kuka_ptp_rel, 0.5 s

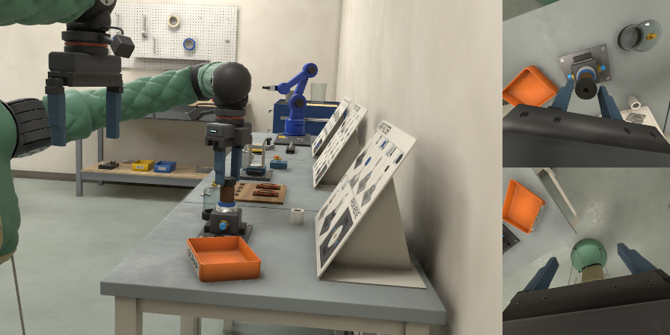R joints 120 49 -89 126 -61 97 -95, 541 -144 1060, 0 0 -100, -10 -100 0, 110. L joints 116 58 -103 123 106 -90 -132, 623 252 933, 0 0 -100, 27 96 0, 46. Torso joints 453. Camera 1039 -846 1166, -31 93 -17, 95 32 5

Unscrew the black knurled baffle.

L: PTP_REL {A1 -0.04, A2 0.01, A3 0.08, A4 -0.05, A5 0.10, A6 -0.05, A7 -0.35}
L: GRIP(5.9)
